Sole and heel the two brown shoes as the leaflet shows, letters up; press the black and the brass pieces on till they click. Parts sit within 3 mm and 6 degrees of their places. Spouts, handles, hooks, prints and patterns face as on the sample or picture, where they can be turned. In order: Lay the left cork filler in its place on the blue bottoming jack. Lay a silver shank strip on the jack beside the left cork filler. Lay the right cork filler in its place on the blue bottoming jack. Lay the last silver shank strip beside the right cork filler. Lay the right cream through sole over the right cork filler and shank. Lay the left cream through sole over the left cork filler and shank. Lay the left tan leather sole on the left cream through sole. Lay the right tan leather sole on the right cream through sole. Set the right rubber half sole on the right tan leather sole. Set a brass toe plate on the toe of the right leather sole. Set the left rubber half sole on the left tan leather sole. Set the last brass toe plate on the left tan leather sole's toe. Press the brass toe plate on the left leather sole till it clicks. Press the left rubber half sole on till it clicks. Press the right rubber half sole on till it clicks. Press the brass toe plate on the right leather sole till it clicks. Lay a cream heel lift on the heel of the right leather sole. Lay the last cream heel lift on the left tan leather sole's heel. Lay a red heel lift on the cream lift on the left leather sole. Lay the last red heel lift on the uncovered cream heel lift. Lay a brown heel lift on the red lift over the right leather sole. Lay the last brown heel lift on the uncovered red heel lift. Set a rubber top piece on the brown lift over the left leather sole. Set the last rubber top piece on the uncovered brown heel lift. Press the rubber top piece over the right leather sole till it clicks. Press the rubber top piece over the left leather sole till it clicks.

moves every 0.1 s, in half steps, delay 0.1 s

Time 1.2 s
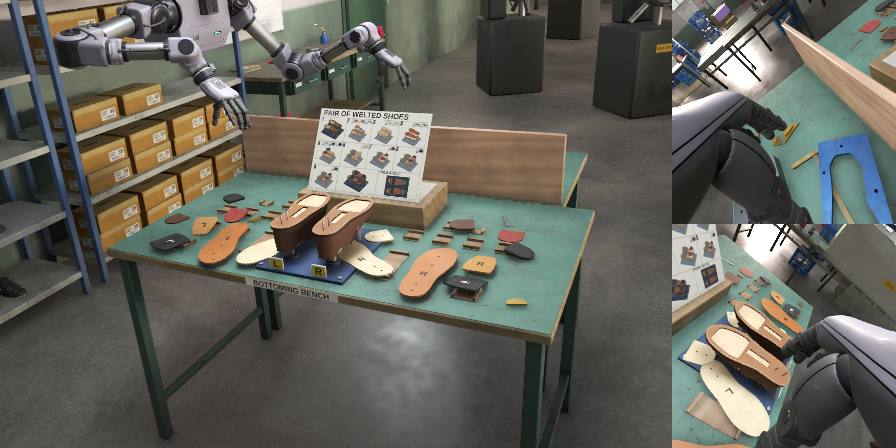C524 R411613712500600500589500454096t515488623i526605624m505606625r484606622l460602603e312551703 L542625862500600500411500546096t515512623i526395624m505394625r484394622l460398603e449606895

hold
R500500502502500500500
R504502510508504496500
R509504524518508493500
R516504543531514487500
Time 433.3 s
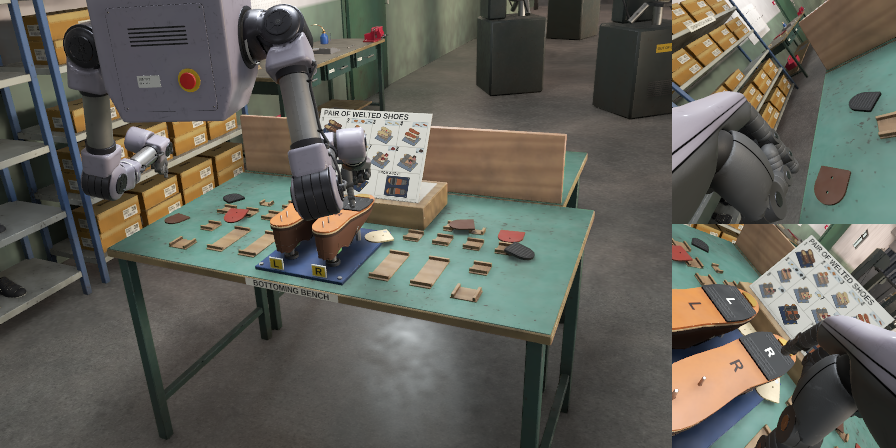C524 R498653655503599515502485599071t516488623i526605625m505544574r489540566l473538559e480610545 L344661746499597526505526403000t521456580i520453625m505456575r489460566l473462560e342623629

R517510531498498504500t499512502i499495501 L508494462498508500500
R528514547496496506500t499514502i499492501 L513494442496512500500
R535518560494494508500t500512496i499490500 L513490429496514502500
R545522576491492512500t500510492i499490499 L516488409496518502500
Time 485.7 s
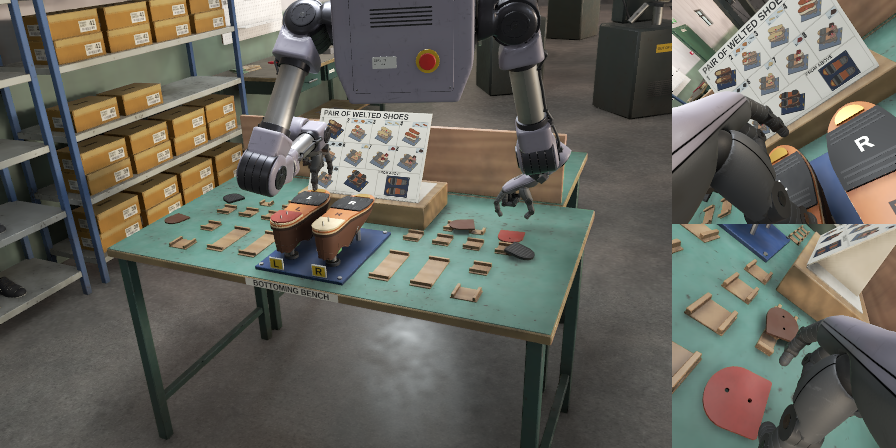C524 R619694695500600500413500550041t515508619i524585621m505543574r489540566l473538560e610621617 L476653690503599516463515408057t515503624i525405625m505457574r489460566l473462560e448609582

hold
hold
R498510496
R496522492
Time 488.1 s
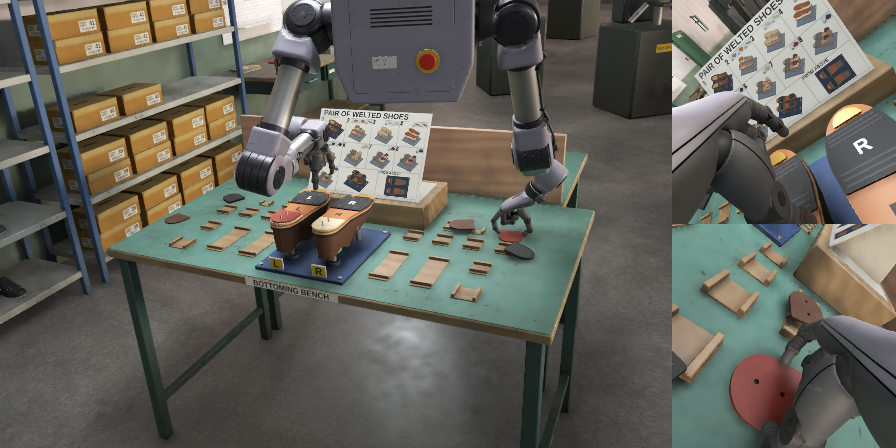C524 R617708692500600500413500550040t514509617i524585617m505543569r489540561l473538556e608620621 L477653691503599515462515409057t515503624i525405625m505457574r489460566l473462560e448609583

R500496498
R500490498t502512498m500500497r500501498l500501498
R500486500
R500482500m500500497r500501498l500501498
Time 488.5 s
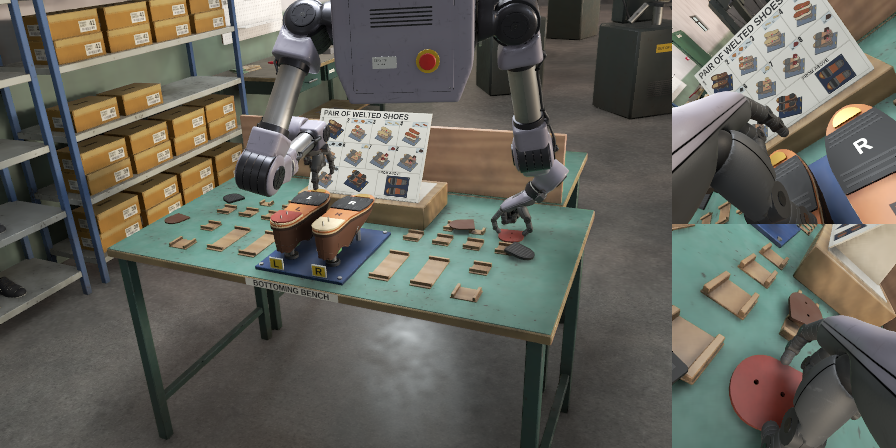C524 R617707692500600499413500550040t514509617i524585617m505543566r488541558l473538553e608621620 L477653691503599515462515409057t515503624i525405625m505457574r489460566l473462560e448610583

R500478500
R500474500
R500474500m500502499r500501499l500501499
R500474502
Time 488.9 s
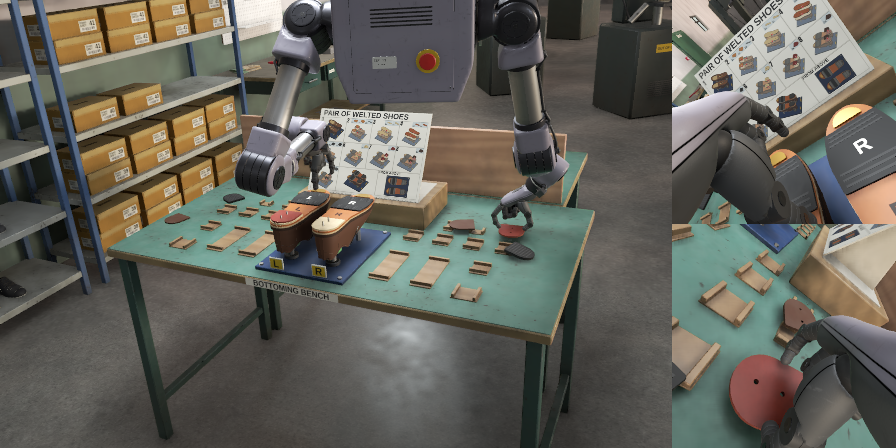C524 R617702692500600499413500550040t514509617i524585617m505543563r488542556l473539552e609621617 L477653691503599515462515409057t515503624i525405625m505457574r489460566l473462560e448609583

R500478500
R500484500
R500490500
hold
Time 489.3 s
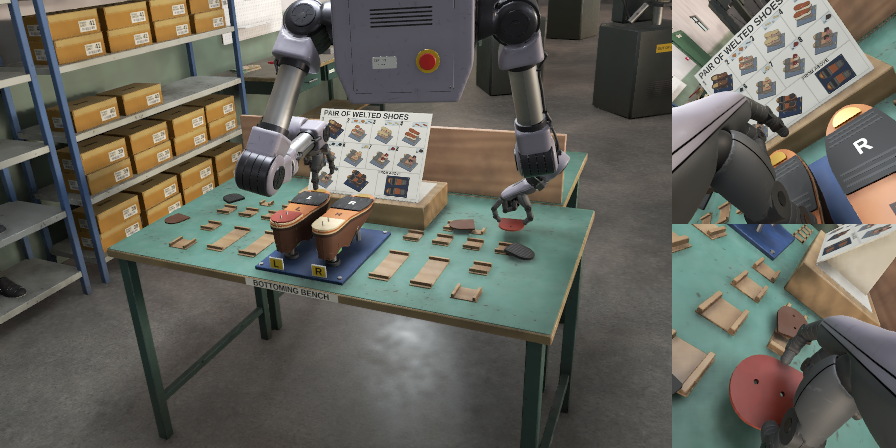C524 R617698692500600500413500550041t514509617i524585617m505545563r488543555l472540551e609622615 L477653691503599515462515409057t515503624i525405625m505457574r489460566l473462560e448609583

hold
hold
R500480500
R500460496
R495446478500496500500
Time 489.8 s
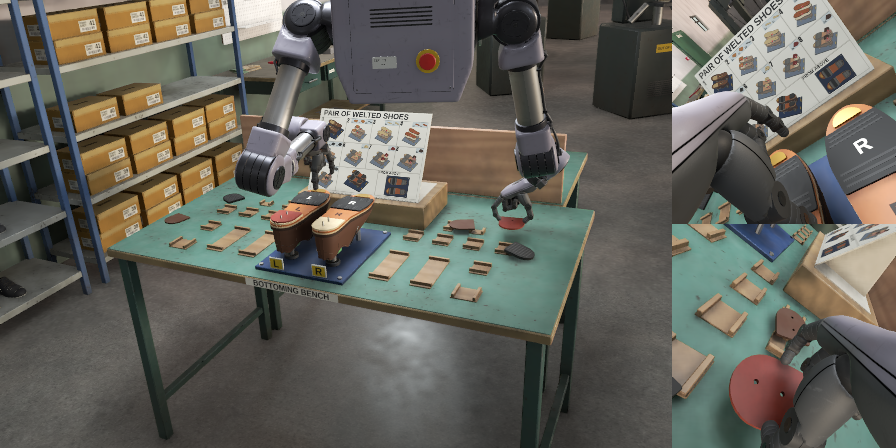C524 R617696692500600500413500550041t514509617i524585617m505545563r488543555l472540551e609622614 L477653691503599515462515409057t515503624i525405625m505457574r489460566l473462560e448609583

R488436455498492500500
R481428433498490500500
R479428423498490502500
R478426415496488502500
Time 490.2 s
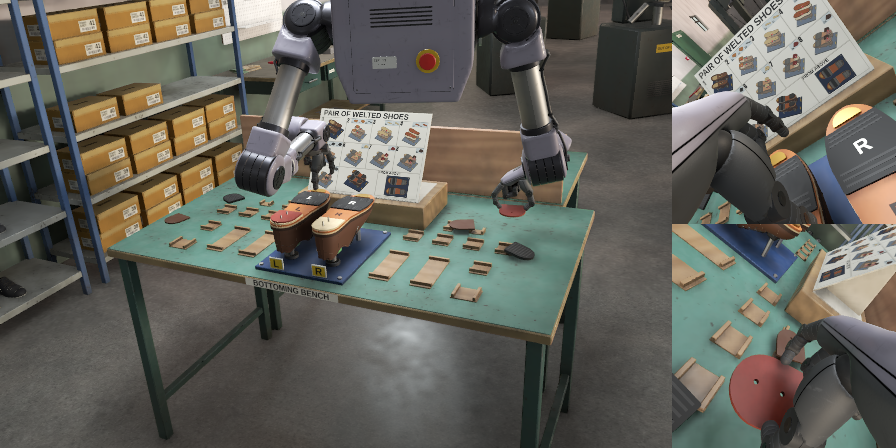C524 R615682684501600499411501546041t515509617i524585617m505545563r488543555l472540551e611623601 L477653691503599515462515409057t515503624i525405625m505457574r489460566l473462560e448609583

R478426415496486502500 L500500500
R477430421496488502500t503512498
R483442433496490502500
R486454447498492502500
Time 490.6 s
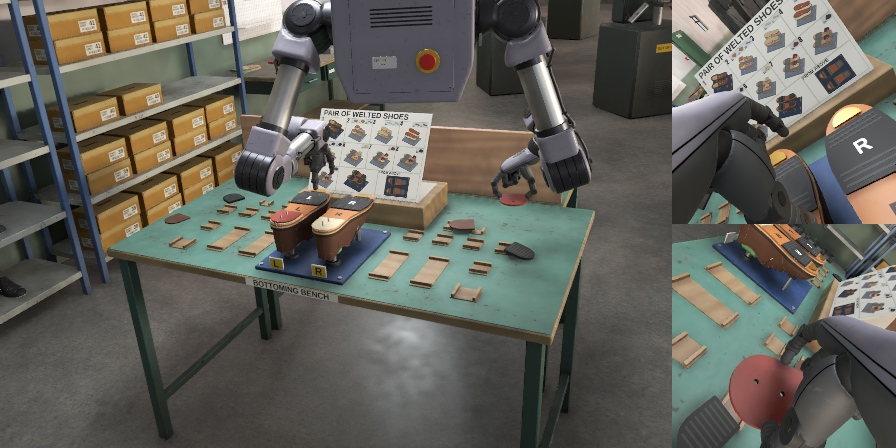C524 R610666666501600498407502538041t515509617i524585617m505545563r488543555l472540551e617619583 L477653690503599515462515409057t515503624i525405625m505457574r489460566l473462560e447609583

R490470464498494502500
R493484480
hold
hold
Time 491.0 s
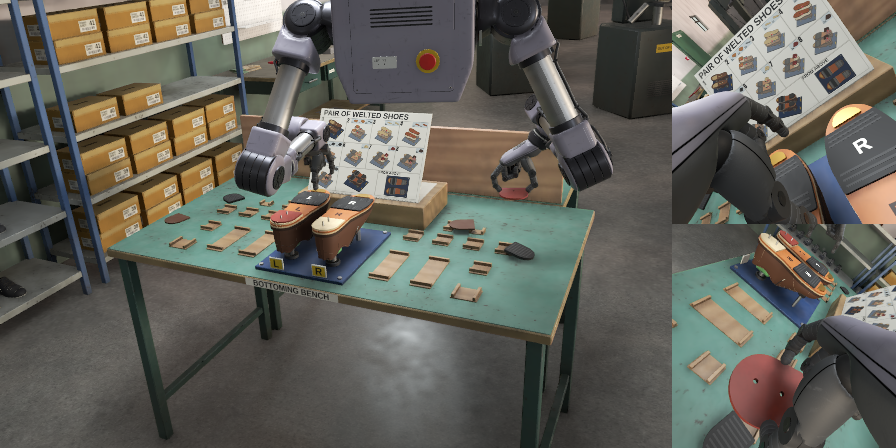C524 R608659657500600496406502534041t516509617i524585617m505545563r488543555l472540551e623615574 L477653690503599515462515409057t515503624i525405625m505457574r489460566l473462560e448609583

hold
hold
B500501500
B499504499
B498510497
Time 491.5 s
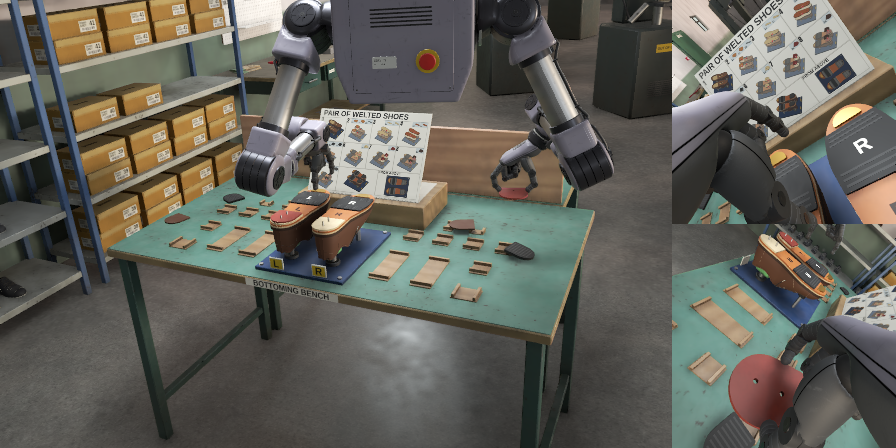C524 R608659657500600496406501534041t516509617i524585617m505545563r488543555l472540551e623615574 L476653691503599516462515409057t515503624i525405625m505457574r489460566l473462560e447609583

B497518495
B495527492
B494534491
B493540489
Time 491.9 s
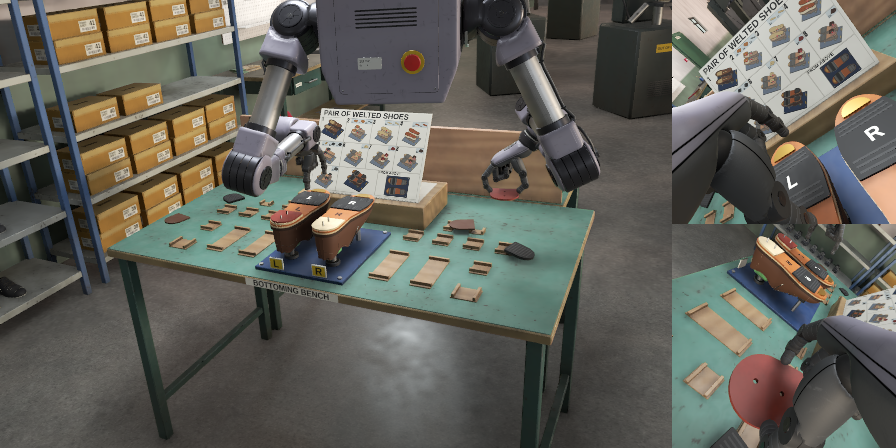C524 R600659656500600496406501535041t516509617i524585617m505545563r488543555l472540551e616614573 L469653692503599515460515410057t515503624i525405625m505457574r489460566l473462560e440609584

B492545487
B490551485
B490556484
B489561483
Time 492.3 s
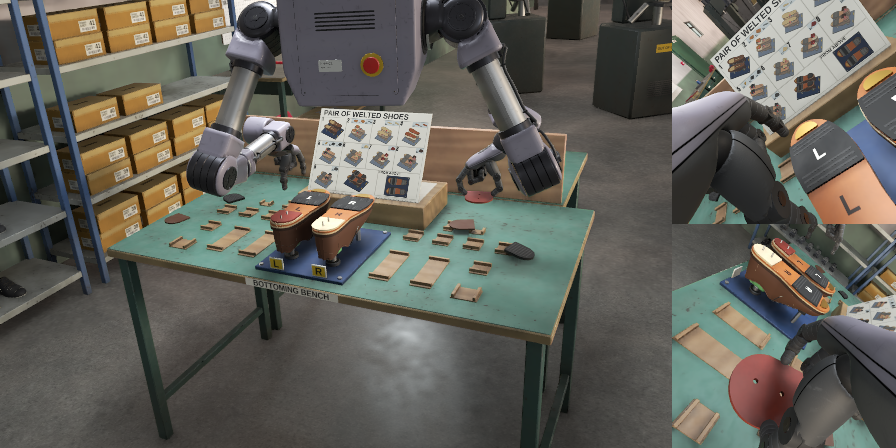C524 R581659654500600496408501539041t516509617i524585617m505545563r488543555l472540551e595614571 L452653695504599515456515411057t515503624i525405625m505457574r489460566l473462560e420610588

B489565482
Rt501512498 B488568481
B488569481
B487571481
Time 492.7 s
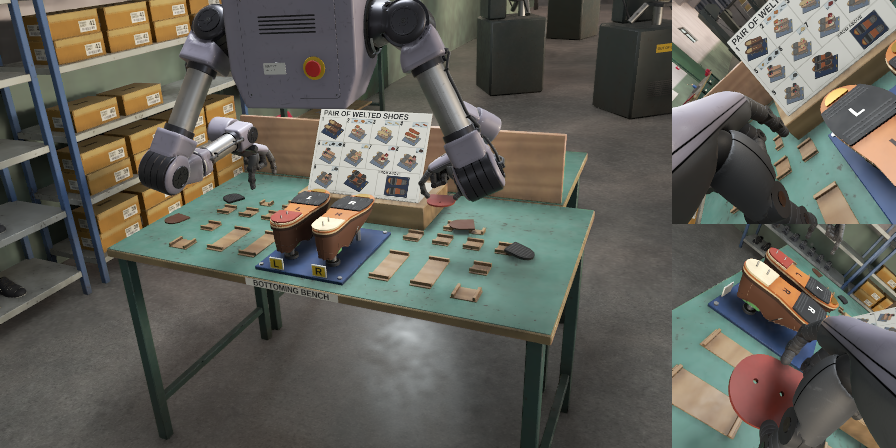C524 R555659653500600496410501544041t516509617i524585617m505545563r488543555l472540551e565614569 L429653701505599515452515414057t515503624i525405625m505457574r489460566l473462560e392609596

B487570481
B488571480
B488569480
B489566481
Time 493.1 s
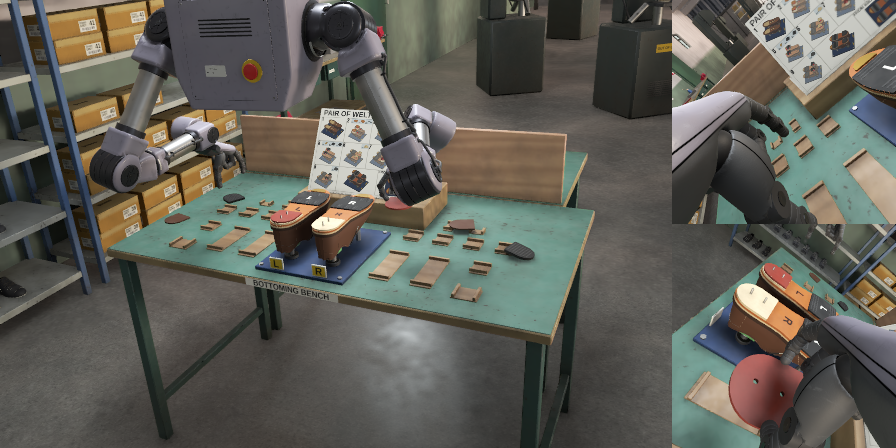C524 R524659653499600496413501550041t515509617i524585617m505545563r488543555l472540551e524614569 L400652709505599515446515417057t515503624i525405625m505457574r489460566l473462560e353609608

B489564482
B489558484
B490555485
B491549487
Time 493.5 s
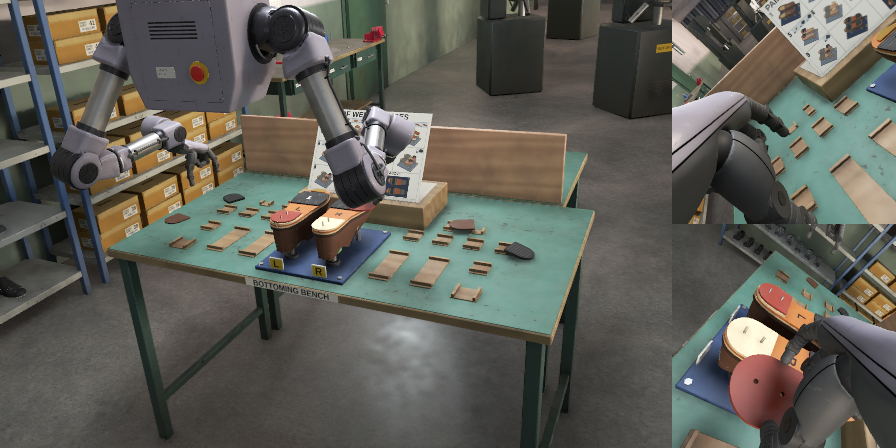C524 R502659654499600496416501554041t515509617i524585617m505545563r488543555l472540551e502615570 L382652716506599514442515420057t515503624i525405625m505457574r489460566l473462560e332609616

B492544488
B493537489
B495530491
B496523493
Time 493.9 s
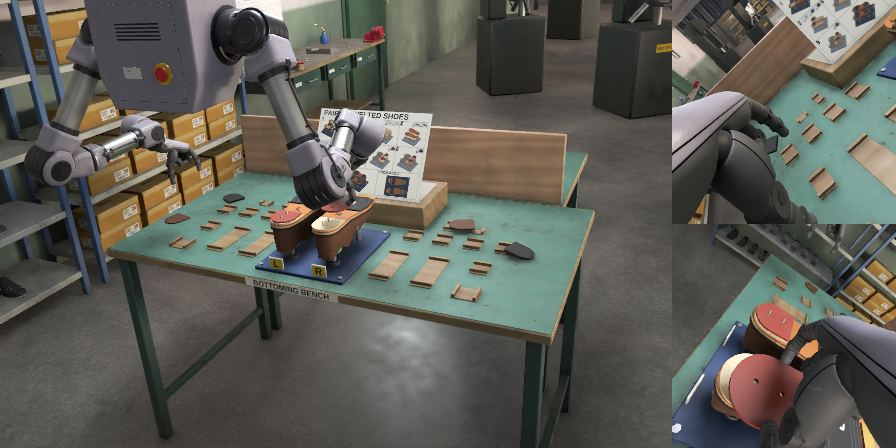C524 R486659656499600496418501557041t515509617i524585617m505545563r488543555l472540551e481615572 L367653722507599514439515422057t515503624i525405625m505457574r489460566l473462560e313609624

B497516496
B498509498
hold
hold
